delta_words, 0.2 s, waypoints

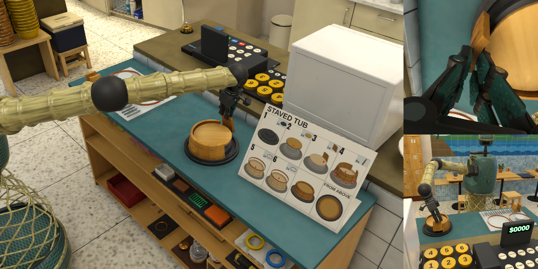R 100 919 1301, -12 94 31, -72 14 -68, 10. Camera 1052, 0 62 78, 100 0 0

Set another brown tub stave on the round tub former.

R down 7 near 2 tipaway 0 close 9
